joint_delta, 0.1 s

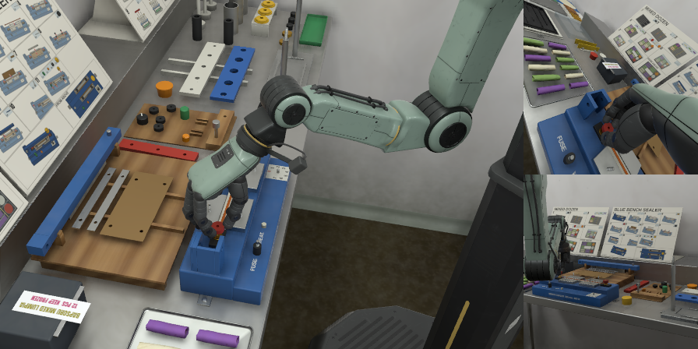R joints -71 2 113 -1 -77 1, 227 477 102, 0 0 -100, 35 94 0, 15, tips 19 38 149, 31 72 150, 8 73 150, -13 52 67. Torso joints 798. Base. Camera -379 912 855, 57 -50 -65, -63 -77 4

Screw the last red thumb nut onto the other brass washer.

R500499496500505500485t502516495i498492497m500492497r500500500 B500500500
